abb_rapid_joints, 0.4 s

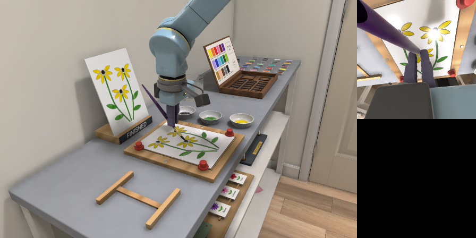R joints -22 47 -6 88 -9 48 3, 626 181 70, 8 -1 -100, 0 -100 1, 7. Torso joints 503. Camera 304 664 355, 48 -76 -44, -86 -51 -5
MoveAbsJ [-22.4,47.3,-6.3,87.7,-8.8,47.9,2.8], vmax, fine, tool0;
g_MoveTo 7.1;
Set_torso [503.3];

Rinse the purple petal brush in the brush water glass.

MoveAbsJ [-22.1,46.1,-6.3,88.9,-8.9,47.9,2.5], vmax, fine, tool0;
g_MoveTo 0.1;
